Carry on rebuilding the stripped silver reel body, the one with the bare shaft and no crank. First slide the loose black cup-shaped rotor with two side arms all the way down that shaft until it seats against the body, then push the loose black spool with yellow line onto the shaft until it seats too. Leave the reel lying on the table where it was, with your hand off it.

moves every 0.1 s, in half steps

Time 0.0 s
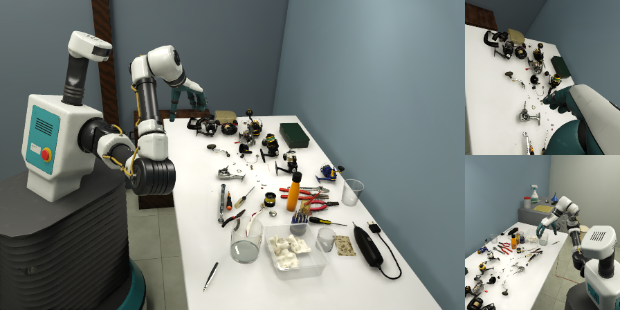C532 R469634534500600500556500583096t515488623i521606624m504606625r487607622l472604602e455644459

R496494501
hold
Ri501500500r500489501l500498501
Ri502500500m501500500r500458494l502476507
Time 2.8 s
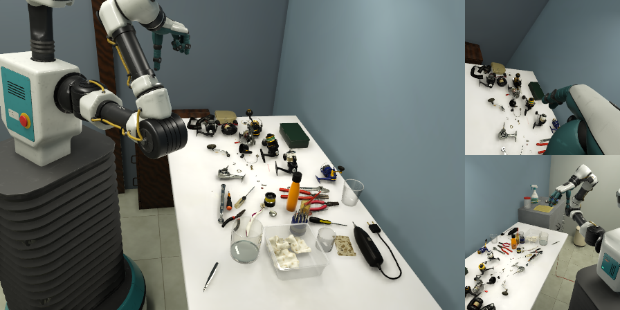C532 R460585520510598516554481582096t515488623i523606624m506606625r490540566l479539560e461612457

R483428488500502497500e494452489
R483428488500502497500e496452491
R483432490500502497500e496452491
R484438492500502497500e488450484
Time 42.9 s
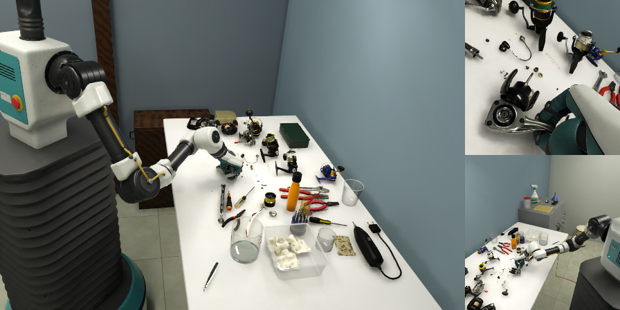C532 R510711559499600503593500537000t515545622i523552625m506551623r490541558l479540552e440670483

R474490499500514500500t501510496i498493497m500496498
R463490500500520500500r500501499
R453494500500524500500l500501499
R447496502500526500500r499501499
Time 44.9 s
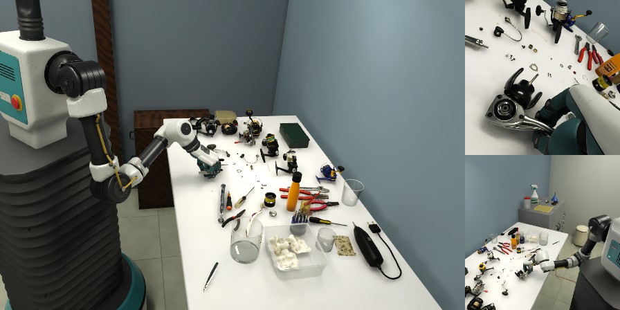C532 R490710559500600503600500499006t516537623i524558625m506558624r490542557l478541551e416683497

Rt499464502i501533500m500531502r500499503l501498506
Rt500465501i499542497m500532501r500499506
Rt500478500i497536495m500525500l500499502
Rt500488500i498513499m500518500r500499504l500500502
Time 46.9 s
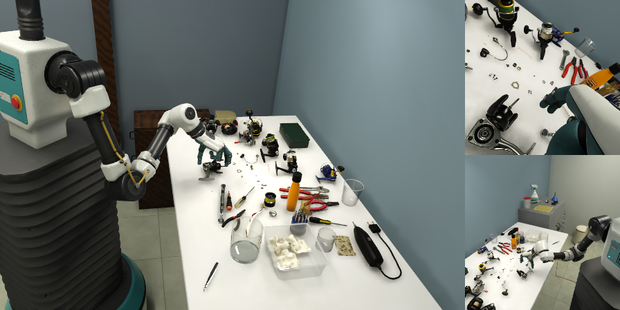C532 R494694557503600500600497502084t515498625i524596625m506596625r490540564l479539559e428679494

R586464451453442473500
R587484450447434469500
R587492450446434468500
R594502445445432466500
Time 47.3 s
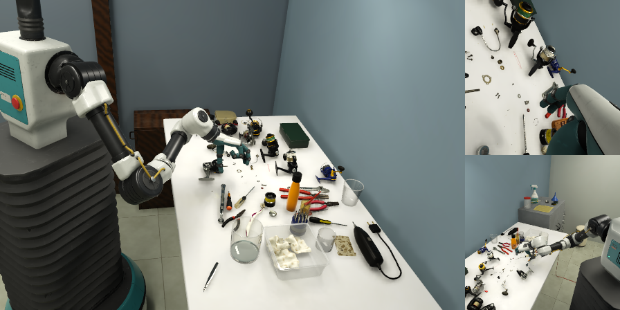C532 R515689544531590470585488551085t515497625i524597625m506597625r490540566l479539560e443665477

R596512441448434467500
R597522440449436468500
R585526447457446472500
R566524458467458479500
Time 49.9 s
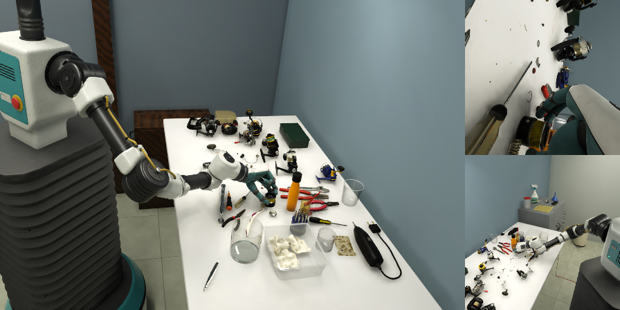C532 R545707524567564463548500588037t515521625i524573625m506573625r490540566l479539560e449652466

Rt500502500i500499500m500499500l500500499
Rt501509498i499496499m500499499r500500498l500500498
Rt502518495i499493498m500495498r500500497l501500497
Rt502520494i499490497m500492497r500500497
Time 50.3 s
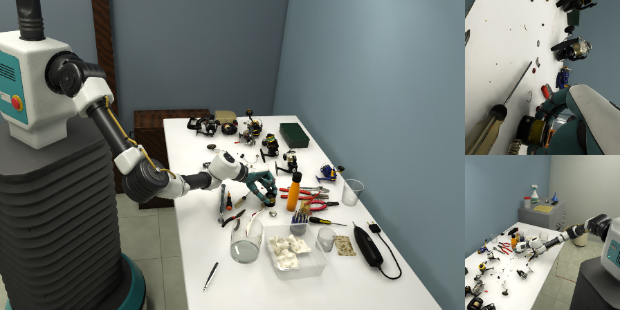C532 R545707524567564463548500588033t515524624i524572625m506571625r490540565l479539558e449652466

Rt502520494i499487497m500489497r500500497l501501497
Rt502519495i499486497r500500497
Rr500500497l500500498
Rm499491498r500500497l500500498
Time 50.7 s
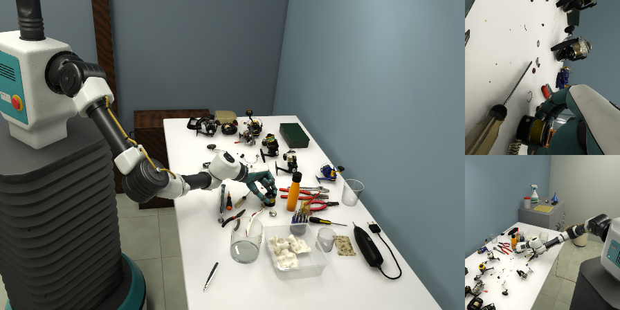C532 R545707525567564463548500588031t515524624i524571625m507570625r490540561l479540555e449652466

hold
Ri498488497r500501497l500501498
R497492502
R489470506
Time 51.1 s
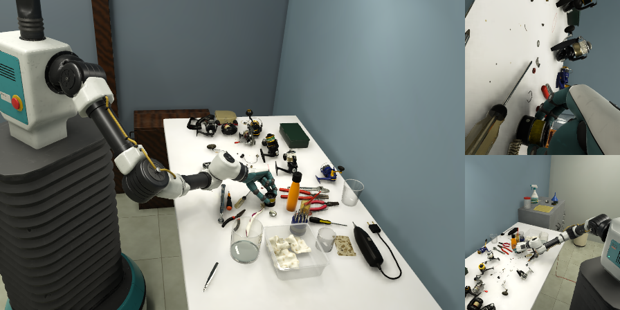C532 R545706525567564463548500588031t515524624i523571625m506569625r490541558l479541553e449652466

R478446514m500492497r499501499l500501498
R469440533497498510500
R463452547493498525500
R464466559491496534500r500501499
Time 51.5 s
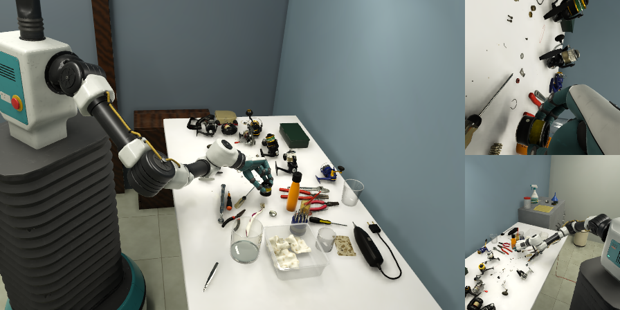C532 R540697530563568462547505588031t515524624i523571625m506569625r490541557l478542551e454644463

R465474563491492539500
R464480572498488544500
R462482576505486546500
R462486573515484546500
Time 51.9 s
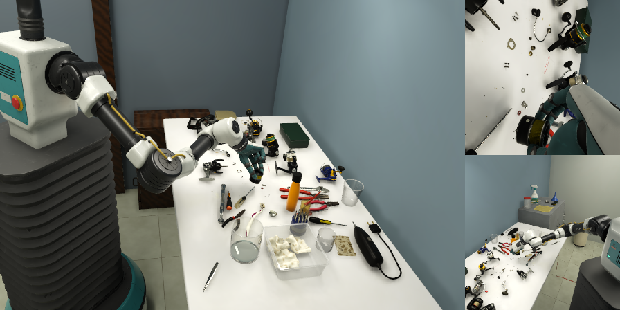C532 R533694543544583464538519591031t515524624i523571625m506569625r490542556l478542551e458649474

R467490559525482544500
R475494546531484542500
R479496538531486539500
R482498536533486538500
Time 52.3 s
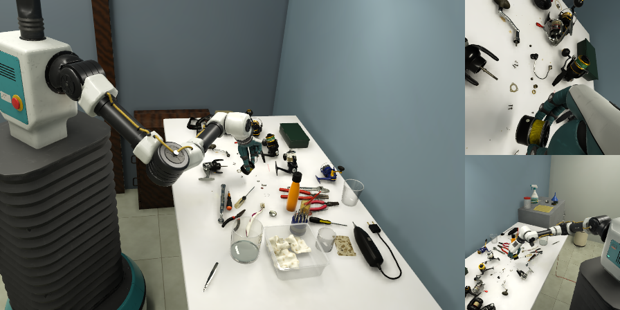C532 R527694555521597485522511597031t515524624i523571625m506569625r490542556l478542551e462645476

R482500536534484539500
R477504540535484541500
R471510544535484541500
R467520537526490528500
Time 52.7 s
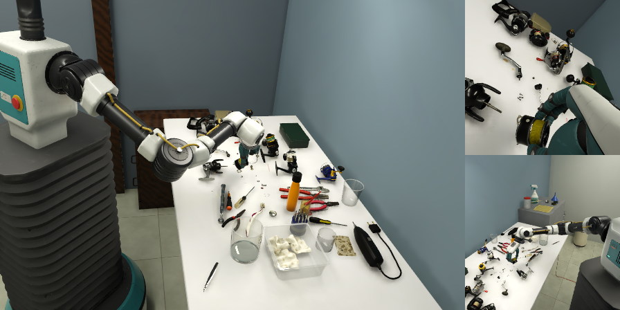C532 R522696563495599509511492599031t515524624i523571625m506569625r490542556l478542551e465645481

R470526523514494515500
R479520508
hold
hold
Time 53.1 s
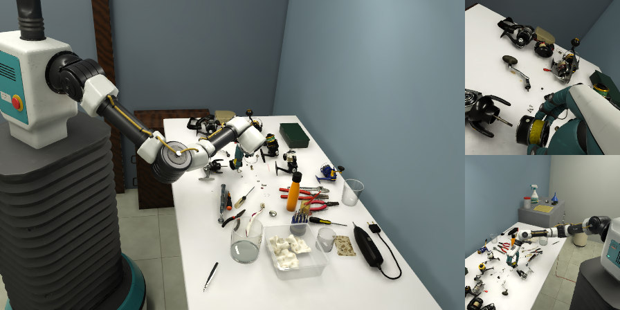C532 R518700567488598515509487599031t515524624i523571625m506569625r490542556l478542551e463648484

hold
R490500500501500502500
R483506500501500504500
R480508500500498507500
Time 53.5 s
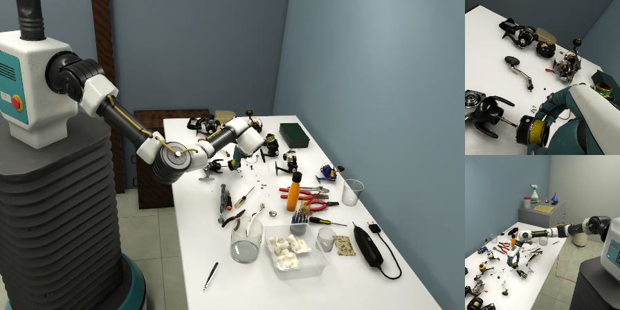C532 R516701567486598515509486599031t515524624i523571625m506569625r490542556l478542551e463649483

R481508502499498508500
R480504503
R478502504
R481498502
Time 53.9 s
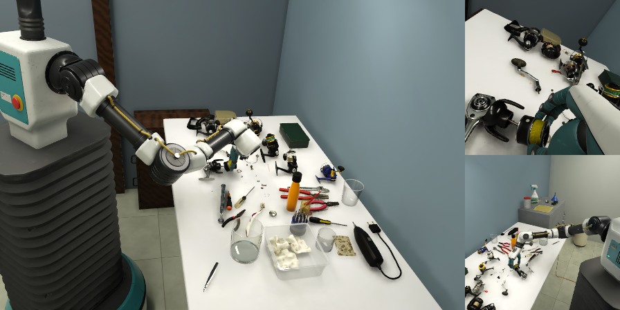C532 R513702567483597514509487599031t515524624i523571625m506569625r490542556l478542551e462650483

R486498501
R490500500
hold
R496500501
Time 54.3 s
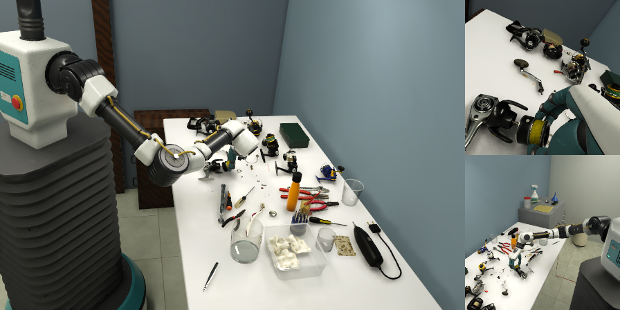C532 R511703567483598514509487599031t515524624i523571625m506569625r490542556l478542551e461650482

R496500501501500502500
R496502501501500504500
R496502501502500509500
R500504500504500519500t501520494r500501500
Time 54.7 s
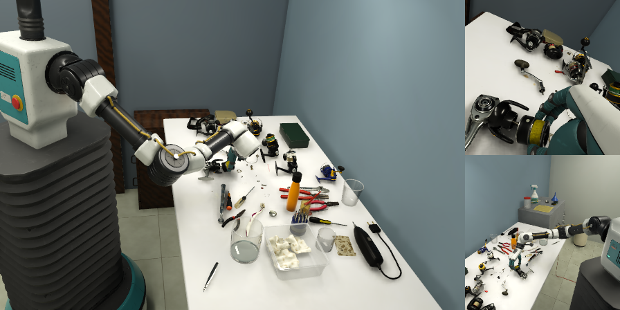C532 R511704567479597515510487599031t515524624i523571625m506569625r490542556l478542551e461651483

R502504499507500532500
R503504500509500538500
R500504500506500538500
R496504501505500531500
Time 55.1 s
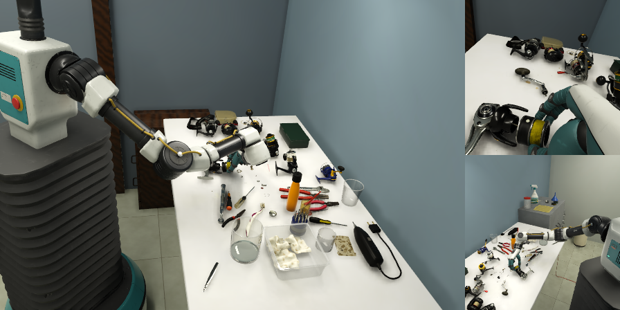C532 R511705568455587520513484598031t514524624i523571625m506569625r490543556l478542551e463653492

R493500500505500524500
R488500501504500515500
R486498501
R490498500500500503500
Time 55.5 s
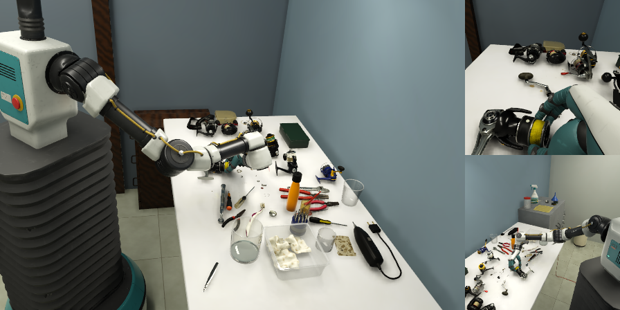C532 R508706568447582522515484598031t514524624i523571625m506569625r490543556l478542551e464653497

hold
hold
hold
Rt501510498i500494499m500496499
Rt500501500i500499500m500499500
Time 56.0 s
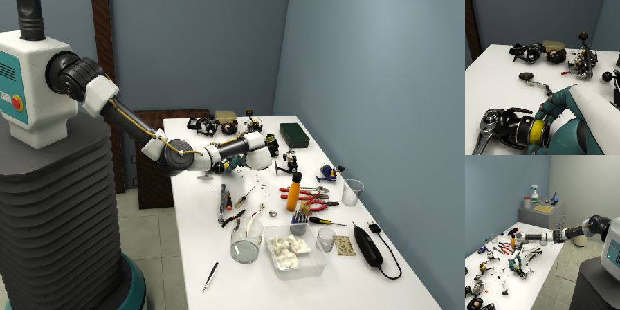C532 R508706568447582522515484598031t514524624i523571625m506569625r490543556l478542551e464653497

Rt500498500i500502500m500502500
Rt500496500i500504500m500504500
Rt500490500i500511500m500511500r500499502l500499501
Rt501478500i500522500m500522500r500498504l501497503
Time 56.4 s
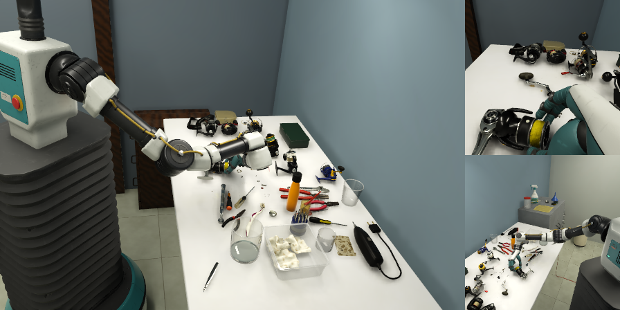C532 R509706568447582522515484598042t514518624i523576625m506575625r490543557l478542551e464653497

Rt501470499i500529499m500531500r500499503l500499504
Rm500525500r500499506l500499503
Rt500487498l500501504
Rt500496499r500499505l501499504
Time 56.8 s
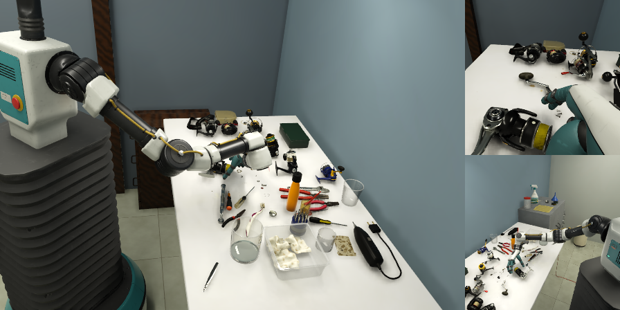C532 R509706568447582522515484598096t515489623i524605624m506606626r490541563l478540556e464653497

Ri500501500r500500502l501499504
Rr500500502
hold
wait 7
R503478498
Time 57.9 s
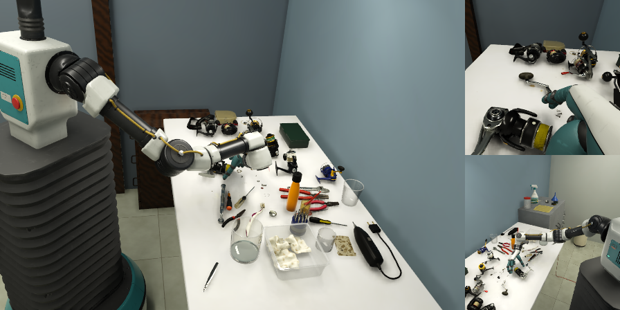C532 R509706568447582522515484598096t515488623i524606624m506607625r490540566l479539559e464653497

R515448494
R517434490496510498500
R504448492489528496500
R486472498484542495500
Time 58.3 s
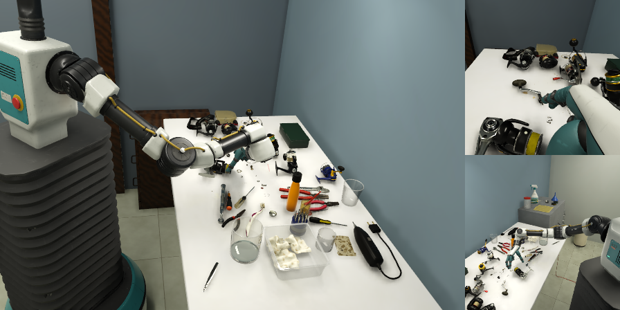C532 R512697567450584523523487597096t515488623i524606624m506607625r490540566l479539559e465648489

R477484502481546494500
R476488505482546493500
R479490506484542495500
R482492506486538495500
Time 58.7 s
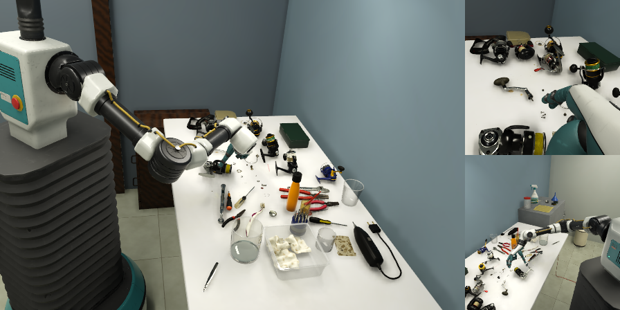C532 R508695567460588526547496588096t515488623i524606624m506607625r490540566l479539559e463640473

R485494506486536495500
R483494508486536495500
R482494506485540494500
R480494507484544495500
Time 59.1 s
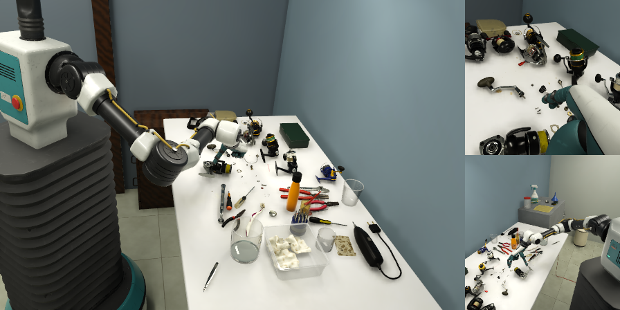C532 R505694568471592526570503571096t515488623i524606624m506607625r490540566l479539559e461641469

R480496507480550493500
R480496507478554491500
R479496508478558491500
R479498508477558492500
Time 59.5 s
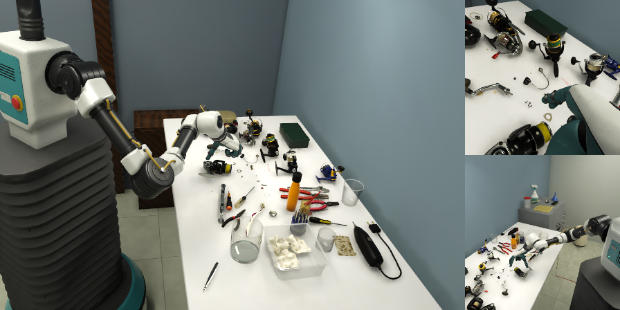C532 R502694569484596521591506541096t515488623i524606624m506607625r490540566l479539559e449661478

R478500511477558492500
R478502511474558492500
R476504511474558492500
R476506511475554493500
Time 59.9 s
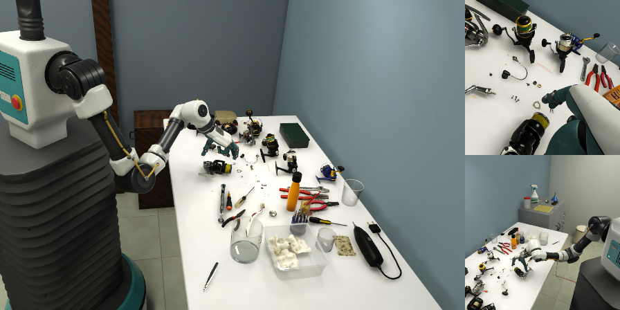C532 R499695571496599510600504502096t515488623i524606624m506607625r490540566l479539559e431680508

R480508510479546496500
R486504508485534496500
R492502503490518497500
hold
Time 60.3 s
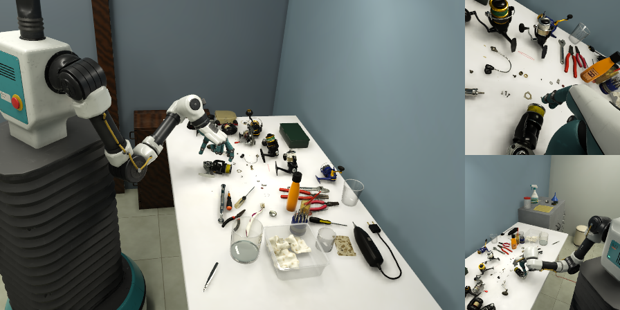C532 R496696572500600500597501477096t515488623i524606624m506607625r490540566l479539559e423682524

hold
R497496500
hold
Rt500498499i500503499m500501499
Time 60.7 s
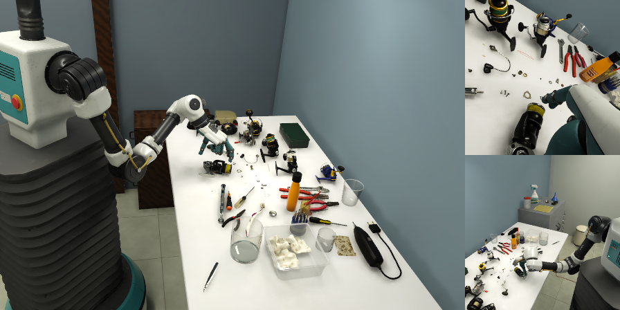C532 R496696572500600500597500477096t515488623i524606624m506607625r490540566l479539559e423682524

Rt500491496i499511495m500506496r499500509l500499503
Rt500483491i498516491m499511493r497517537l499503524
Rt500481487i498519485m498519487r495556547l495532544
Rt498486489i498514489m498514490r497583528l491574530
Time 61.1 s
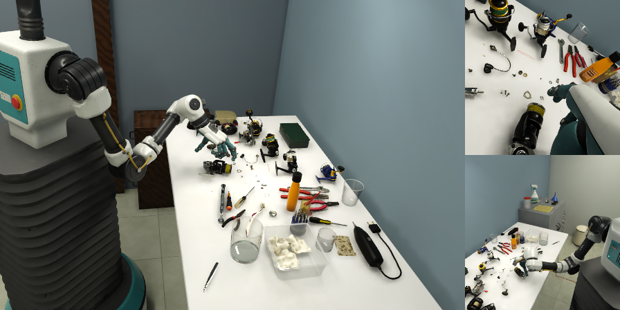C532 R496696572500600500597500477096t515469612i521624614m505622615r486574613l477554598e423682524

Rt500493493i499509491m499511492l490577502
Rt500497496m499506495r502533492l493552480
Rr502515492l499520484
Rt500502502i500494505m500495504r501502501l503502498
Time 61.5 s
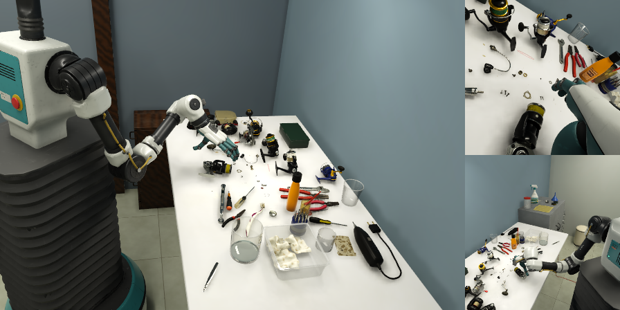C532 R496696572500600500597500477096t515464607i521630608m504630609r488627607l469623586e423682524

R503516500500498500500t500504504i500493505m500495504l503498502
R511542502500496500500t500504504m500495504l502497503
R511556502i500496502m500499500
R504552499t500505502i500496502m500499500
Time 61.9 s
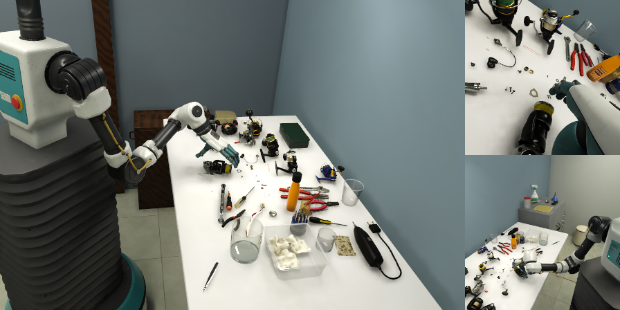C532 R498704572499600499598501478096t515469611i521622613m504624613r488624610l471620589e423682522

R498534501t500502502i501500500m500499501
R497522500t500502501i500499501m500499501
R497508500t500505503i500496502m500498501
Rt500497498i500501499m500500501
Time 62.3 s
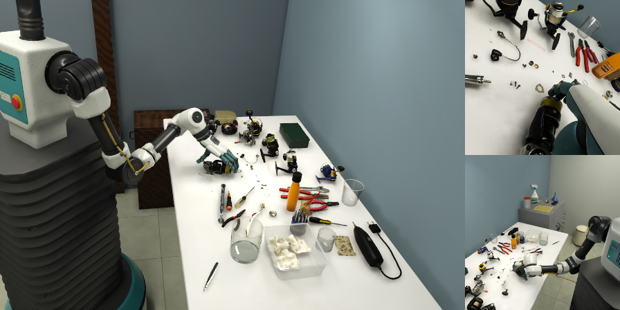C532 R498709572499600500598501478096t515473614i521619615m504623614r488624610l471620589e421683521

Rt500498499i500501499
Rt500502501i500499500m500499500
Rt500498499i500502499m500500499
Rt500505504i500493506m500491506r500490507l501492508
Rt500509506i500491507m500489508r500487509
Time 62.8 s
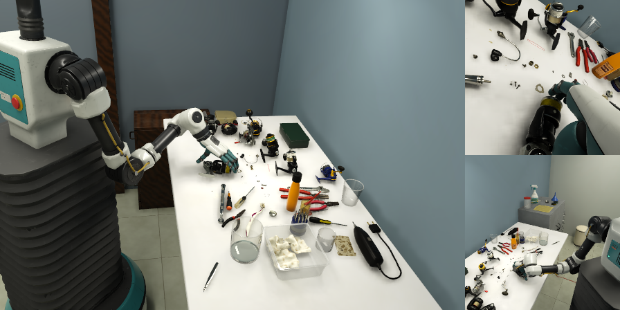C532 R498709572499600500598501478096t515472614i521621615m504621615r488622612l471618591e421683521

Ri500488508m500489508r500487508l501490508
Rt500507504i500487507m500488506r500487505l500489508
Rt500504503i500487505m500488504r500488503l500490506
Rt500497499i500500499m500488502r500490502l500491506
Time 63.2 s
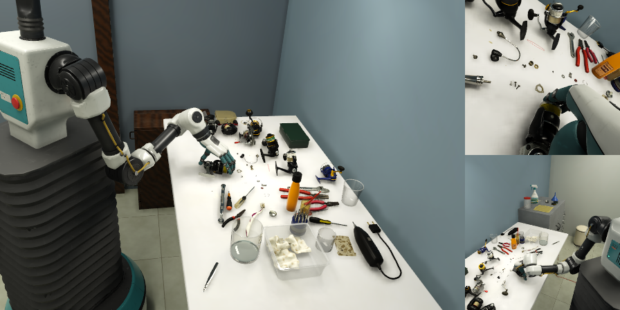C532 R498709572500600500598500478096t514481620i521606624m504605625r488604621l472604602e421683521

Rt501491494i500504498m500494500r500494501l500493504
Rm500496500r500495500l500496502
Rt500502500i500501500m500501500r500501500l501500500
Rt500525509i500493502m500498500r500502500l500502499
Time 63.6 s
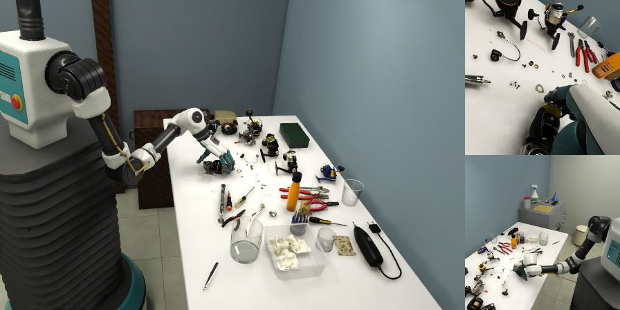C532 R498709572499600500598501478096t515473615i521610622m504598625r488598622l472596606e421683521

Rt500506503i500492503m500497500r500498500l500501500
Rt500498500i500490503
Rt500493496i500499500r500499500l500501500
Rt500512504i499496501m500495500r500501500
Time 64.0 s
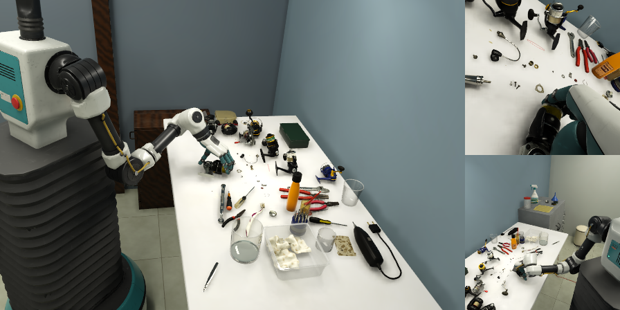C532 R498709572499600500598501478096t515478618i521601625m504596625r488597622l472598606e421683521

Rt501526507i499487502m500491500r500501500
Rt501529507i499483504m500489499r500495500l500498501
Rt501526505i500482504m500488499
Rt501526504i500481504m500487499r500494501l500498501
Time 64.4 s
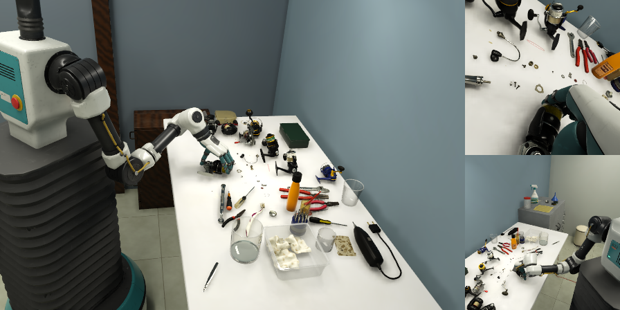C532 R498709572499600500598501478096t516486621i521601625m504593625r487596621l472597606e421683521

Rt500531505i499471501m501477498r500494501l500493503
Rt497531504i499473500m501478498r501495500l500488503
Rt496528504i499477500m501480498r501497500
Rt497528504i499483500m501484498
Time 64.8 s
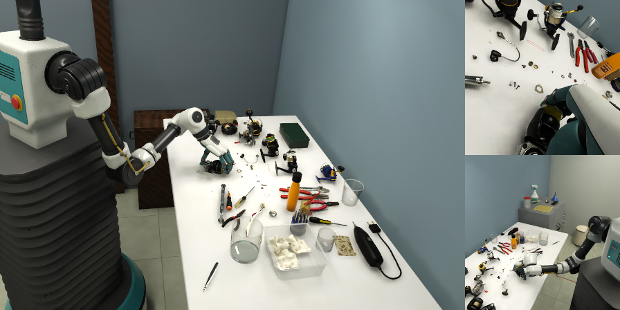C532 R498709572499600500598500478094t516485622i521596625m503590626r487594622l472585610e421683521

Rt497528505m501483498r500498500
Rt498531505i499481501m501484498r500497500
Rt499513503i500492501m500493500r500498500
Rt501500500i500501500m500501500r500501500l500501500
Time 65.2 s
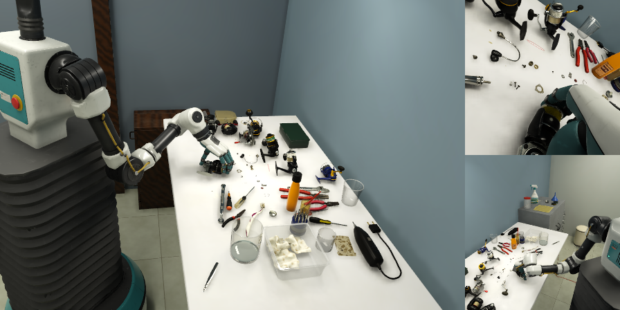C532 R498709572499600500598501478094t515484621i521596625m504591626r487594622l472584610e421683521

Rt501497498i500503500m500503500r500503500l501500501
Rt500494497i500504500m500505500r500504500l500505500
Rt500491494i500517494m500525494r501519495l500517493
Rt503489493i500519492m500526493r501517495l499526487
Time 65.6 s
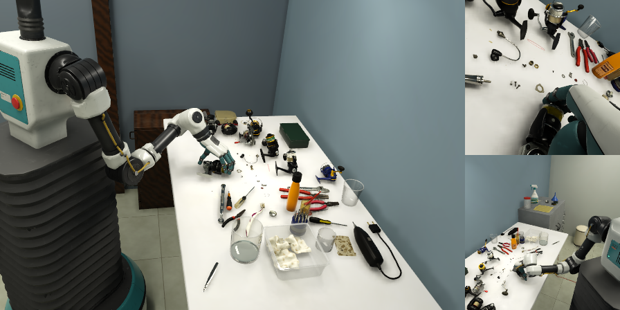C532 R498709572499600500598501478096t515478618i521605624m503600625r487602621l472591608e421683521

Rt497496497i500512494m500517494r500515495l500521488
Rt500503502m500504498
Rt500505503i500499500l500504497
Rt502502502
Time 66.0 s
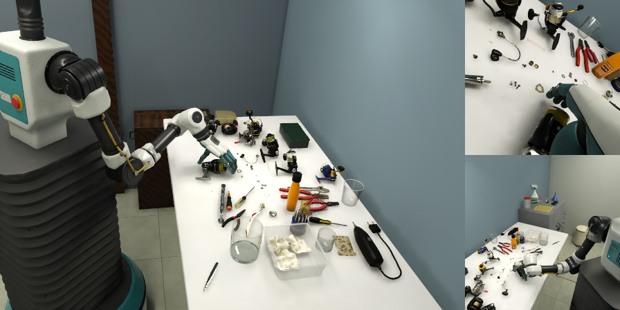C532 R498709572499600500598501478096t516477617i521616618m503617620r487617616l472611597e421683521

Rt501501500
Rt499501500
hold
hold
R498484501
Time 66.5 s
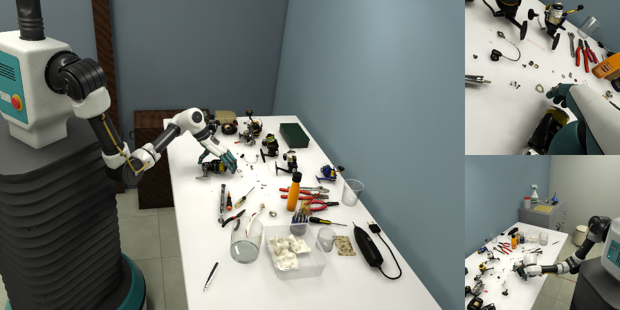C532 R498709572499600500598501478096t516478617i521616618m503617620r487617616l472613596e421683521

R497468500
R492450493502500499500
R484440485
R469450468502502499500
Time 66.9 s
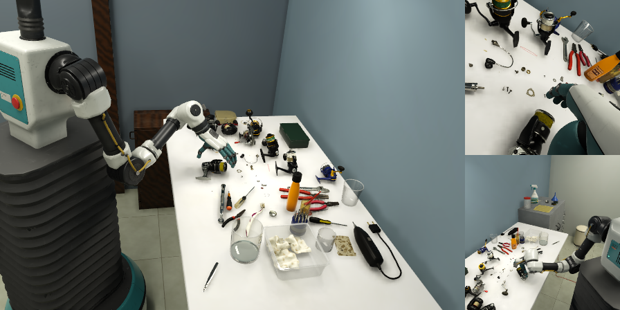C532 R497700570500600501598500478096t515478618i521616618m503617620r487617616l472613596e422682521

R455470453503504498500
R453488450504504499500
R462494459504504499500
R478496477
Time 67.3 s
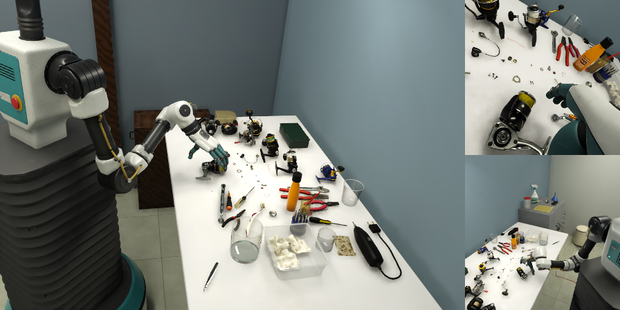C532 R489697562501600504597500476096t515478618i521616618m503617620r487617616l472613596e417684512

hold
hold
hold
hold
R497496500
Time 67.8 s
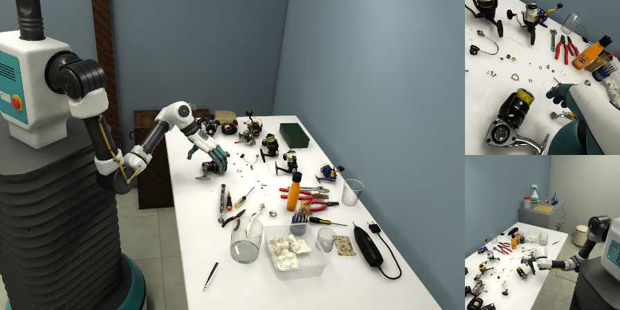C532 R488697561501600504597500475096t515478618i521616618m503617620r487617616l472613596e416684511

Ri500499501m501499500r500499500
Rt500503502i501496503m501497501r500483503l500498502
Rt500507504i502492505m502494503r500446495l502471511
Rt500509505i502489506m502492505r502430469l506436498
Rt500509504i501493503m502492504r503446453l507432469
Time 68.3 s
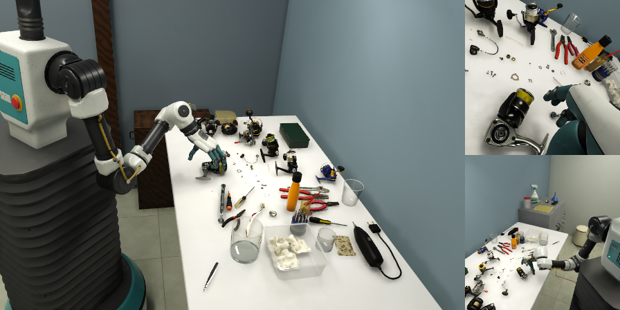C532 R488697561501600504597500475096t515482620i523611622m505613622r487578616l473595605e416684511

Rt500504502r502477461l504459455
Rm500498501r501496482l502489469
hold
Rt500504501i501499500m500495500r500501495l501500495
